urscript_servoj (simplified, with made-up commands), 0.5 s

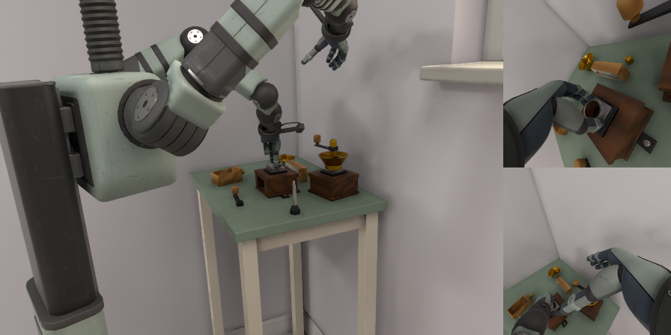R joints 145 33 44 91 14 -27 11, 573 -63 390, -9 75 -66, 100 5 -7, 81, tips 13 -10 103, 18 89 104, 3 90 105, -11 90 102. L joints 119 -11 38 84 68 -10 50, 553 105 92, 4 1 -100, -59 -81 -3, 33, tips 13 -16 105, 20 -61 105, 5 -62 105, -9 -36 47. Torso joints 760. Base. Camera -209 -808 429, 57 77 -28, 79 -61 -7
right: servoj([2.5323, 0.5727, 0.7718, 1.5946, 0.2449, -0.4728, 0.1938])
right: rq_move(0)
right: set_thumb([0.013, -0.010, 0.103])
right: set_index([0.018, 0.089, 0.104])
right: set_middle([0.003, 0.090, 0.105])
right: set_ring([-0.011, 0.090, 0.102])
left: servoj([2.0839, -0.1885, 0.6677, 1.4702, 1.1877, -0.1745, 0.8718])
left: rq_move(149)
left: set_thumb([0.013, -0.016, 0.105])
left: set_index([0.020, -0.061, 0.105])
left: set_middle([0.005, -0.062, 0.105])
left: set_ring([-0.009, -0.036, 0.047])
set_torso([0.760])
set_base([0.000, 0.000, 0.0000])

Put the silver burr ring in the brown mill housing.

left: servoj([2.0913, -0.1528, 0.6808, 1.5155, 1.1646, -0.1358, 0.9075])
left: rq_move(196)
left: set_thumb([0.014, -0.031, 0.102])
left: set_index([0.019, -0.054, 0.104])
left: set_middle([0.005, -0.053, 0.103])
left: set_ring([-0.008, -0.036, 0.047])
